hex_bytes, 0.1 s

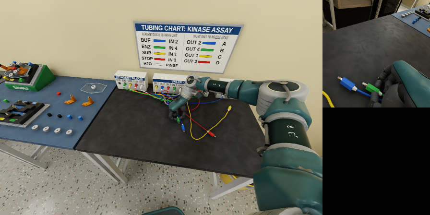R 89 529 409, 12 95 -29, -98 7 -19, 1, tips 19 34 107, 19 55 108, 7 44 64, -10 41 57, -21 41 52. Base. Head -12 46. Camera 528, 0 72 69, 100 0 0

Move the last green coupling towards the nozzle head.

83F7A576184980177FFFF800800800800800800800800800800800800800800800800800803800800
